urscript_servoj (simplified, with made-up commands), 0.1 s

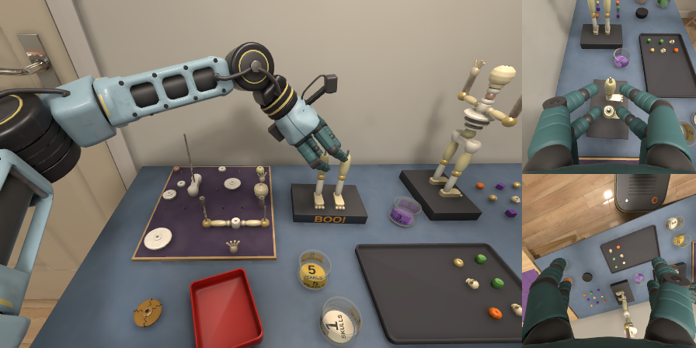R joints 162 46 -125 85 -45 116 125, 381 -281 298, 0 0 -100, 0 100 0, 112, tips 19 -66 131, 19 66 131, -19 66 131, -19 -66 131. L joints 110 40 -96 88 -58 57 -115, 562 43 138, 25 -65 -72, -94 -35 0, 27, tips 19 21 131, 19 -22 131, -19 -18 130, -19 18 130. Torso joints 448. Base. Head 20 37. Camera 135 29 402, 75 27 -61, 34 -94 0
right: servoj([2.8348, 0.7946, -2.1871, 1.4920, -0.7880, 2.0167, 2.1771])
right: rq_move(0)
right: set_thumb([0.019, -0.066, 0.131])
right: set_index([0.019, 0.066, 0.131])
right: set_middle([-0.019, 0.066, 0.131])
right: set_ring([-0.019, -0.066, 0.131])
left: servoj([1.9158, 0.7036, -1.6703, 1.5420, -1.0113, 0.9896, -2.0129])
left: rq_move(194)
left: set_thumb([0.019, 0.021, 0.131])
left: set_index([0.019, -0.022, 0.131])
left: set_middle([-0.019, -0.018, 0.130])
left: set_ring([-0.019, 0.018, 0.130])
set_torso([0.448])
set_base([0.000, 0.000, 0.0000])
set_head([0.3460, 0.6495])

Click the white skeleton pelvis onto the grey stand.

left: servoj([1.9370, 0.7097, -1.6524, 1.5229, -0.9939, 1.0307, -2.0188])
left: rq_move(208)
left: set_thumb([0.019, 0.016, 0.131])
left: set_index([0.019, -0.017, 0.131])
left: set_middle([-0.019, -0.016, 0.131])
left: set_ring([-0.019, 0.016, 0.131])
